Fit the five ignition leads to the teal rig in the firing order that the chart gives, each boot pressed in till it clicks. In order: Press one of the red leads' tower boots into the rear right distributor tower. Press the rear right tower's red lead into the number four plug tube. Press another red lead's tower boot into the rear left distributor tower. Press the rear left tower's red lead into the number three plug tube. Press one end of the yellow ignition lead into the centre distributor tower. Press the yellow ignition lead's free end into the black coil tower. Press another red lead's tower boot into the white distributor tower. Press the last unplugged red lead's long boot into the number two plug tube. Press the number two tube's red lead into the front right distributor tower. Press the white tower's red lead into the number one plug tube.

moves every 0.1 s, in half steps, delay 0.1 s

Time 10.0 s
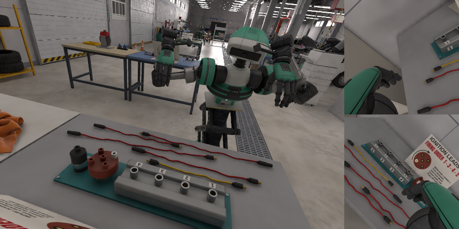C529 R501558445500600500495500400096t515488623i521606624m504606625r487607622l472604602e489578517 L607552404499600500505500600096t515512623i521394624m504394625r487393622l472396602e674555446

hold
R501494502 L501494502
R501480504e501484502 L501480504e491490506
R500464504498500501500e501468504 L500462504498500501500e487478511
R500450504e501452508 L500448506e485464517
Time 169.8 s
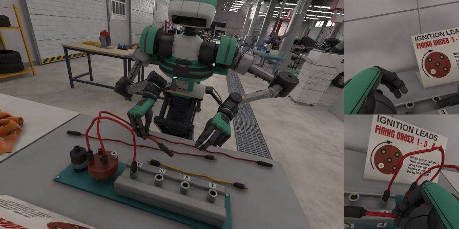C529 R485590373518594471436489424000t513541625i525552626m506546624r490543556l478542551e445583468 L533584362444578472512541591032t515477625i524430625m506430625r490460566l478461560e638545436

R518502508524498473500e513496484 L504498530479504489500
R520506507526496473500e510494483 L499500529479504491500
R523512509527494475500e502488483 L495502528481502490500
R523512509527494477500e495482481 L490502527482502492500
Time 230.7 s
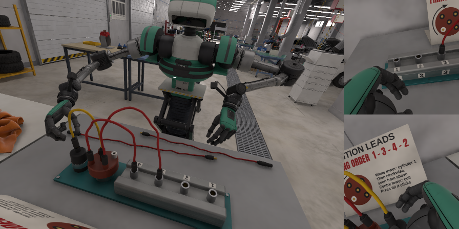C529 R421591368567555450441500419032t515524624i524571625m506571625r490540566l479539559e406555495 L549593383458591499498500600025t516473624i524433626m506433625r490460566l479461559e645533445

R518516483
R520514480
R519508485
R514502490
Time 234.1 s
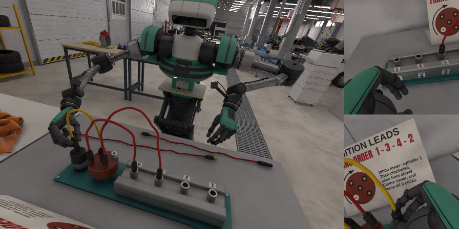C529 R426595363569554452443498418010t519534623i525560625m501556624r490543556l478542551e408559489 L549593384457591499498500600025t516473624i524433626m506433625r490460566l479461559e645533445

R501532504506512500500t501538479i495480491m504484490
R503530505506520500500
hold
Ri497478491m497480489
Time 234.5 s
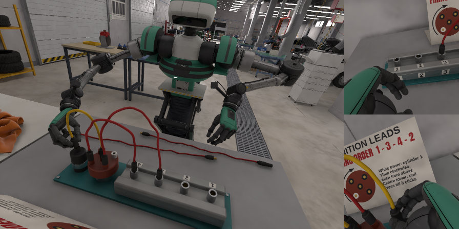C529 R425597363567555450442498419011t524534622i523561625m508559624r490543556l478542551e408558490 L549593384457590499498500600025t516473624i524433626m506433625r490460566l479461559e645533445

hold
hold
hold
R502518500t497535482i495479491m500482490
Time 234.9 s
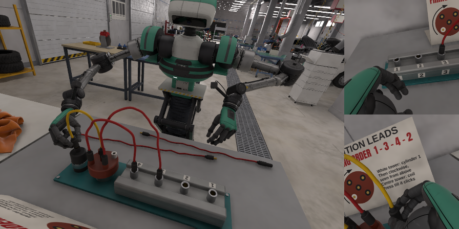C529 R426597363567554450441499419010t525534622i526561625m504557624r490543556l478542551e408557490 L549593384457591499498500600025t516473624i524433626m506433625r490460566l479461559e645533445

R502510501t497518494i497490497m501491496
R504498499502500501500t499500500i499500500m499500500
R506488499496500507500t499499500i500501500m497500499e493484504
R506482500489502513500t499499500i501502500m499502500e492484508
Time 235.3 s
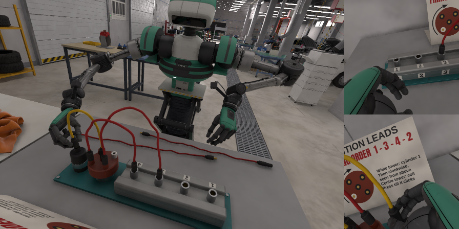C529 R426596363567555450441499419013t526532623i525563626m505558624r490543556l478542551e407557490 L549593383458591499498500600025t516473624i524433626m506433625r490460566l479461559e645533445

R506474500484502519500t500499500i501502500m499503500
R509474502483500521500t500498499i500503500m499504500
R507476502483500521500t496496500i499503499m500507500r500499504l500500502
R505478503484502519500t493496502i499502500m501507501l500499503
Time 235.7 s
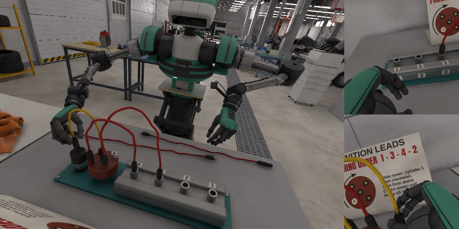C529 R427592363559558444442482421019t525530623i525565626m504562624r490543556l478542551e406555492 L549593383458591499498500600025t516473624i524433626m506433625r490460566l479461559e645533445

R502488501490502511500t493497502i499501500m502504501r500497504l501498506
Rt495498501r500499505l500499504
Rt497499500r500499505l500500503
Rr500501503l500500502
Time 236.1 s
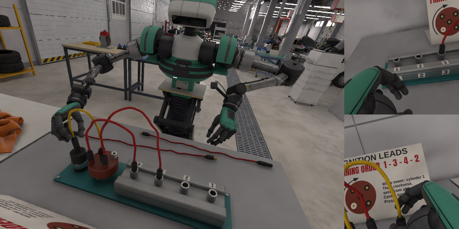C529 R427589363555558440443473422026t517527624i524567625m506567625r490540563l478540557e408559494 L549593383458591499498500600025t516473624i524433626m506433625r490460566l479461559e645533445

Rr500500502
Rt499500500
Rt499502500i499497500m500497500l501499501
Rt499505500i499495500m500495500r500500501
Ri500495500m500495500
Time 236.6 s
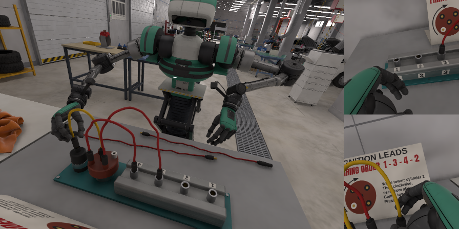C529 R427589363555558440443473422023t515527624i524565625m506566625r490540566l479539559e408559494 L549593383458591499498500600025t516473624i524433626m506433625r490460566l479461559e645533445

Rt500504500i500495500m500495500
Rt500504500i500495500m500495500
Rt500504500i500495500m500495500
Rt500504500i500495500m501500500
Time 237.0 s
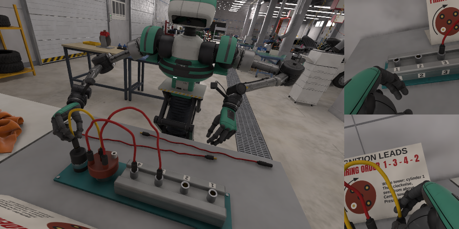C529 R427589363555558440443473422012t515533624i524559626m506560626r490540566l479539559e408559494 L549593383458591499498500600025t516473624i524433626m506433625r490460566l479461559e645533445

Rt500499500i500494500
Rt500499500i500494500
Ri500493499
Ri499492499m499500500
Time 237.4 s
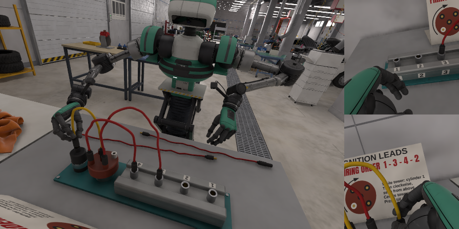C529 R427589363555558440443474422011t515532625i524554626m507560626r490540566l479539559e408559494 L549593383458591499498500600025t516473624i524433626m506433625r490460566l479461559e645533445

Rt500505499i499496499m499497499
Rt500511497i498495498m499495498r500500498l500500499
R502508500500502500500r500500497l500500498
R500512500500506500500r500500497l500500497
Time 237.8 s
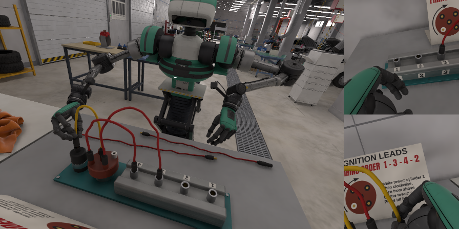C529 R427589363555558440443474422006t516532625i523549625m506557624r490540565l479539559e407559494 L549593383458591499498500600025t516473624i524433626m506433625r490460566l479461559e645533445

R500518500500508502500t500511497i499498499m500498500r500500497
R500522500500506502500t500509498m500499500r500500497l501501498
R501526498500496502500t500510498m500498500r500501498l501501498
R505530495502484500500t499512497i500497499m500497499r500501498
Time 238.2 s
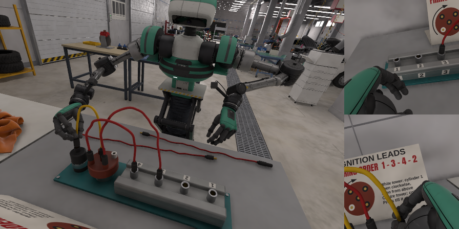C529 R428590364553558437440473425004t517533625i523548625m506556624r490540561l479540556e410564495 L549593384457591499498500600025t516473624i524433626m506433625r490460566l479461559e645533445

R514528490502480500500t499513496i499496498r500501498l500501498
R510530491502484501500t498513496i499495498m500495498r500501498
R494530500t498513496i498494498m500494498r500501498l500501498
R494526501i498493497r500501498l500501498
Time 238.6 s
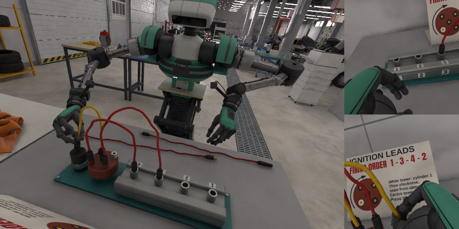C529 R430591362560557443449472418002t519537624i524550625m506557625r490541559l479541553e405551490 L549593384458591499498500600025t516473624i524433626m506433625r490460566l479461559e645533445

R498526500504504501500r500501498
R495524503504508501500r499501498e519574526
R489522507504508501500l500500499e521572528
R491522504502508501500e524562521
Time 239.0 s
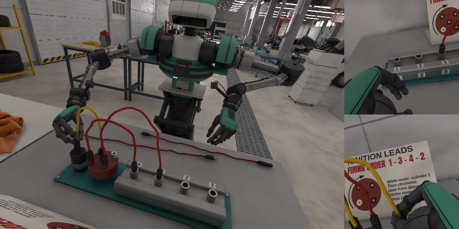C529 R429591363558557442447473420000t521539624i524549625m506558625r490543557l478542552e406553491 L549593384457591499498500600025t516473624i524433626m506433625r490460566l479461559e645533445

R492522502502510501500e522550515
R492522502e515530511
Re507514504
hold
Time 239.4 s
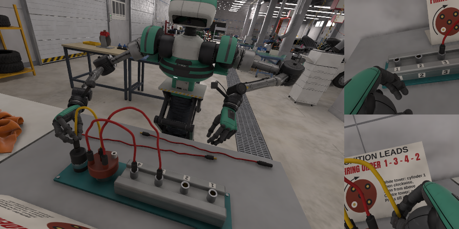C529 R428592363555557440443473422000t521539624i523549625m506558625r490543556l478542551e409562494 L549593384457590499498500600025t516473624i524433626m506433625r490460566l479461559e645533445

hold
hold
hold
hold
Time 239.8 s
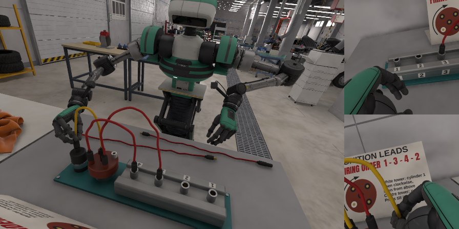C529 R428592363555557439443473422000t521539624i523549625m506558625r490543556l478542551e409562494 L549593384457591499498500600025t516473624i524433626m506433625r490460566l479461559e645533445

R498506500t495509497i499494498
R499498502t494502499i500502500m500500499r500500502l501499502
R498496500t494491501i501515502m500507500r500498506l501499503
Rt494486501i501518501m500511500r500498508l501498507
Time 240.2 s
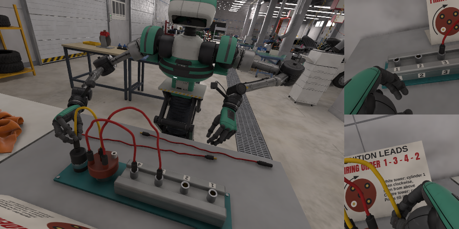C529 R428592363555558440443474422001t521539624i524551626m506559625r490542558l478541552e409562494 L549593383458591500498500600025t516473624i524433626m506433625r490460566l479461559e645533445

R495500503504500491500t494484501i500518500m500510500
R490504509510498481500t495488500i499508499r500500504l500499504
R484502508512498474500t498496500
R480502509513498472500t500501500l500500501
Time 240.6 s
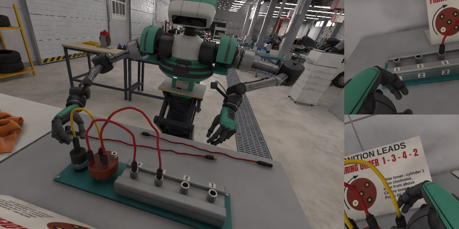C529 R427592364560556443442482421032t514523624i524570626m506569625r490541565l479539559e408559494 L549593383458591499498500600025t516473624i524433626m506433625r490460566l479461559e645533445

R484502508511498472500t501502500
R487500507510498475500
R493500506506498484500
hold
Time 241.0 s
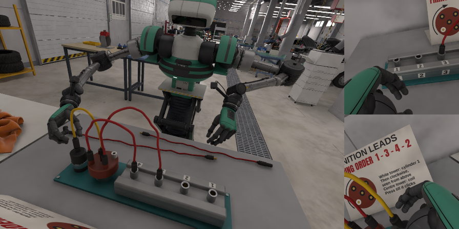C529 R423592366570548447440499420031t515524624i524570626m506570625r490541566l478539559e406556494 L549593383458591499498500600025t516473624i524433626m506433625r490460566l479461559e645533445

hold
hold
R504506499
R507510496
R513516493
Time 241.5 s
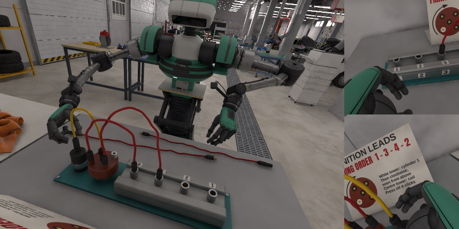C529 R424592366571547448441500419031t515524624i524570626m506570625r490541566l478539559e407557494 L549593383458591499498500600025t516473624i524433626m506433625r490460566l479461559e645533445

R514516490
R512512491
R509506494
R505502497
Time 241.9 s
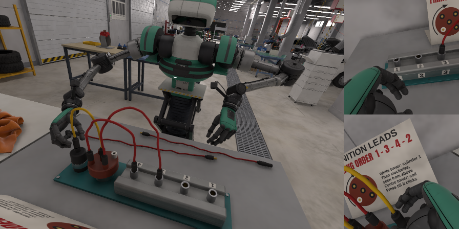C529 R426596364571547448441500419031t515524624i524570626m506570625r490541566l478539559e408558492 L549593383458591499498500600025t516473624i524433626m506433625r490460566l479461559e645533445

hold
hold
hold
Rt500506500i500493500m500495500
Rt500511500i500488500m500489500
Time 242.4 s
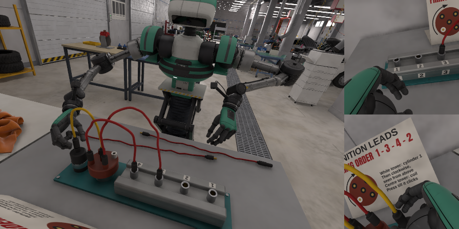C529 R427596364571547448441500419030t515524624i524569626m506570625r490541566l478539559e408558491 L549593383458591499498500600025t516473624i524433626m506433625r490460566l479461559e645533445

Rt500509500i500493500m500491500
Rt501511497i499494498m500495498r500500499
Rt503526489i498488495m499488494r500500497l501500498
Rt505539479i497480491m498481489
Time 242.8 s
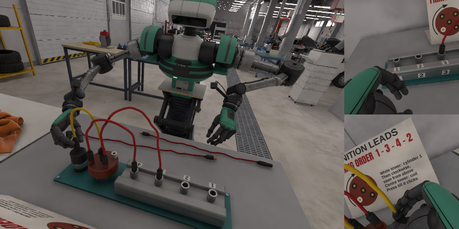C529 R427596364571547448441500419014t515533624i524560625m507563625r490541565l478539559e408558491 L549593383458591499498500600025t516473624i524433626m506433625r490460566l479461559e645533445

Rt505540478i497480491m498480489r500500497l501500497
Ri495479491m500478489r500500497
Ri494481491m503478489l501500498
Rr500500497l500500498
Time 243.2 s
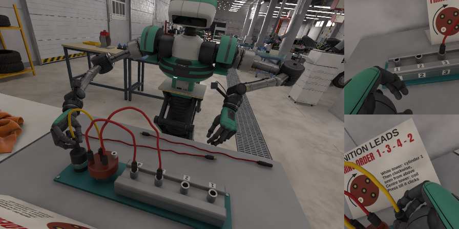C529 R428595363571547448441499419010t513536623i520559625m500562624r490541561l479539556e408558491 L549593383458591500498500600025t516473624i524433626m506433625r490460566l479461559e645533445

Ri500478490l500500498
hold
Ri495481491r500501497l500501498
Rt504537480i492484493m497479490
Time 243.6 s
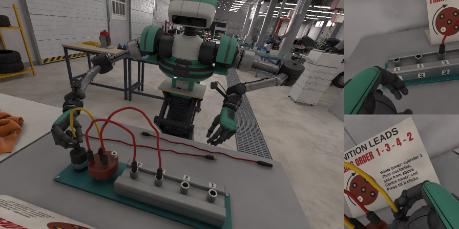C529 R427596364571548448441500419009t516535623i529556624m508562624r490540559l479539554e408558491 L549593383458591500498500600025t516473624i524433626m506433625r490460566l479461559e645533445

Rt503535481i492485493m497480490l500501498
Rt504534483m497480491r500501499l500501499
Rt504533483m497481491l500501499
Rt504532484i495484493r500501499
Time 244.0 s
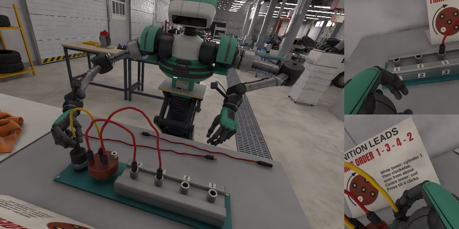C529 R427596363571548448441500419009t515536623i526558625m507562625r490542557l478541551e408558491 L549593383458591499498500600025t516473624i524433626m506433625r490460566l479461559e645533445

hold
R494502501
R496508501
R496514501i495485493m495482491r500501500
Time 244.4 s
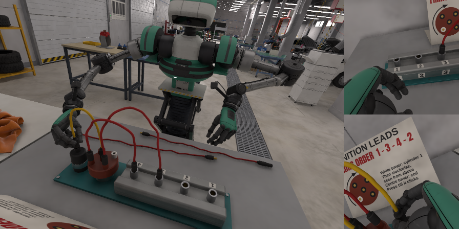C529 R427596363571548448441500419010t516535623i526558625m510562625r490542556l478541551e408559491 L549593383458591499498500600025t516473624i524433626m506433625r490460566l479461559e645533445

R496518501
R494520501i495484493m496481491
Rt504535481i496480491m499479490
R497514505t504537479m500479489
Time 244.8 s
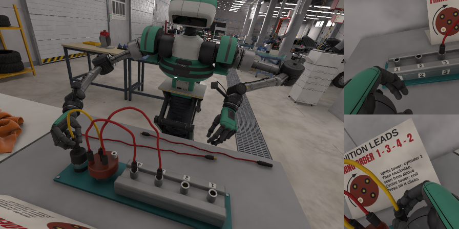C529 R427596363571547447441499420009t517536623i524559625m504562624r490543556l478541551e409560491 L549593384457590499498500600025t516473624i524433626m506433625r490460566l479461559e645533445

R497504505
R497496505t502536480i490483492
R497492505
R495492503t503534482i492484492
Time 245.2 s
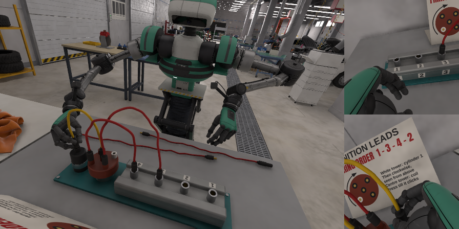C529 R427596363571548448441499419007t516537623i526556624m504562624r490543556l478541551e408559491 L549593383458591500498500600025t516473624i524433626m506433625r490460566l479461559e645533445

hold
Rt506535480i496482491m501477488
hold
Rt505534482i493485493m501478489
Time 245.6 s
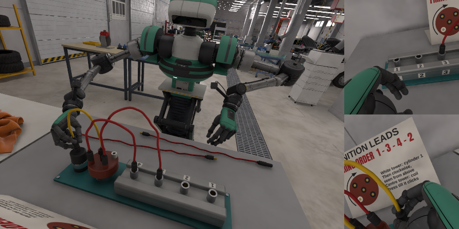C529 R427596363571548448441500419007t515537623i528554624m504562624r490543556l478541551e408558491 L549593383458591500498500600025t516473624i524433626m506433625r490460566l479461559e645533445

R495494503
hold
Rt506533483
Rt505528487i495487494
R497500503t502513496i498494498m502491497
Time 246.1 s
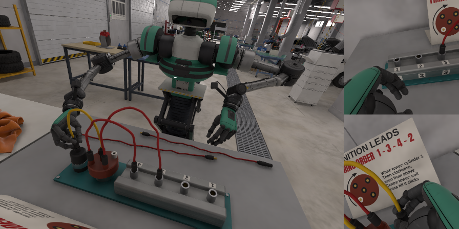C529 R427595363571548448441499419007t514537623i525555624m502562625r490543556l478541551e408558491 L549593383458591500498500600025t516473624i524433626m506433625r490460566l479461559e645533445

R500502502t500499500i501500500m500501500
R500502502i501501500
Rt500499500i500501500m499502500
R495500503t500499500i500502500m500501500
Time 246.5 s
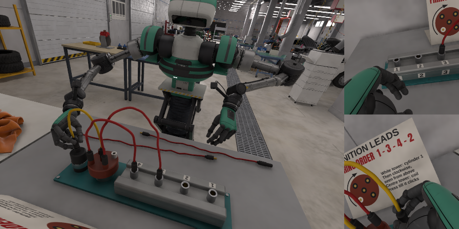C529 R428595363571548448441499419012t514535623i527558625m502565625r490543556l478541551e408558491 L549593383458591499498500600025t516473624i524433626m506433625r490460566l479461559e645533445

R489494507t500496500i500504500m500504500
R483490513t500489500i500511500m502509500r500500503l500499501
R481486513t501488500i497512499m503507500r500499504l501498505
R483486513t501493501i497509500m503503500r500498507l500499504
